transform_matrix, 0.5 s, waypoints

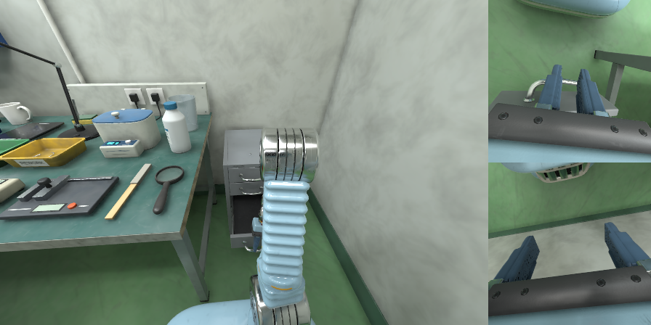R 311 24 860, 0 0 -100, 0 100 0, 94. L 60 412 431, -21 -28 -94, -98 7 20, 24. Camera -23 89 1082, 6 81 -58, 100 -7 0
right matrix: -1.000 0.000 -0.002 0.311 0.000 1.000 -0.001 0.024 0.002 -0.001 -1.000 0.860; gripper: 0.094
left matrix: -0.006 -0.978 -0.210 0.060 -0.958 0.066 -0.280 0.412 0.287 0.199 -0.937 0.431; gripper: 0.024

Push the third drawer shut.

right matrix: -1.000 0.000 -0.001 0.311 0.000 1.000 -0.001 0.024 0.001 -0.001 -1.000 0.860
left matrix: -0.001 -0.978 -0.210 0.061 -0.960 0.060 -0.275 0.412 0.281 0.202 -0.938 0.367
